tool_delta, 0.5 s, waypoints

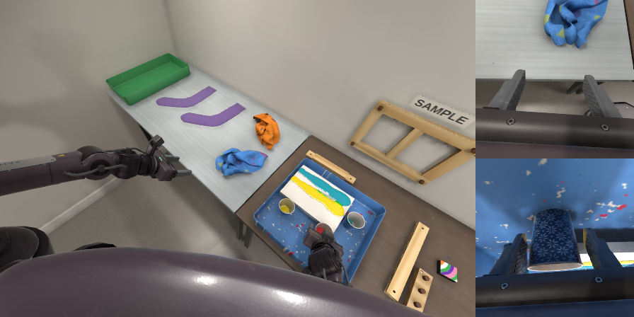R 308 729 173, 37 74 56, -84 0 55, 71. L -209 594 381, 49 75 45, 68 0 -74, 72. Base. Camera 766, 0 82 57, 100 0 0

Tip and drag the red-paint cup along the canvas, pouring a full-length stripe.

R500500500500500500488 L500500500 B500500500
